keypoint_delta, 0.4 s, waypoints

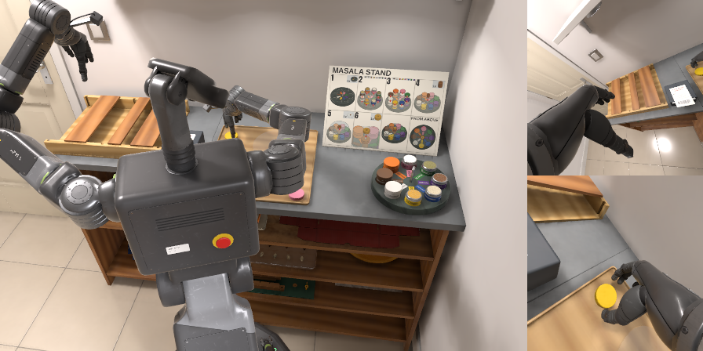R -175 1010 1428, 1 100 -2, -26 2 96, 62, tips 15 8 124, 24 85 126, 6 85 125, -10 41 66, -21 39 60. L -540 588 1170, 0 100 0, 18 0 -98, 96, tips 15 12 123, 21 -106 124, 4 -106 125, -13 -107 122, -28 -104 102. Base. Camera 1053, -3 66 75, 100 5 0

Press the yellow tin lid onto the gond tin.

R499521501501500496499500505t500500500i500500500m500500500r500500499l500500500 L500500500 B500500500
